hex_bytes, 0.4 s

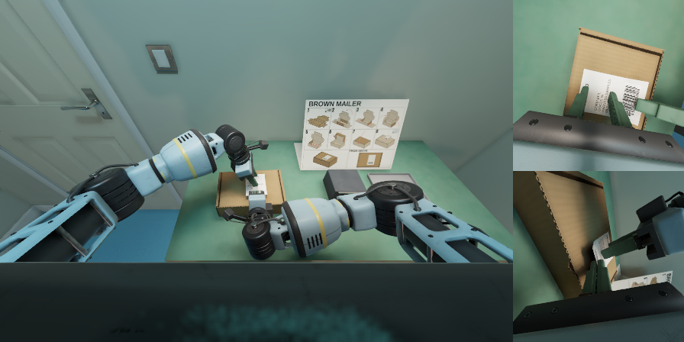R -1 523 332, -4 47 88, -3 -88 47, 0. L -8 528 408, 34 94 2, 6 0 -100, 36. Base. Head 0 50. Camera 619, 0 76 65, 100 0 0

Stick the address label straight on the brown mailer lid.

8028047FD8117EB809E84800800800800800800AC2800800800800800
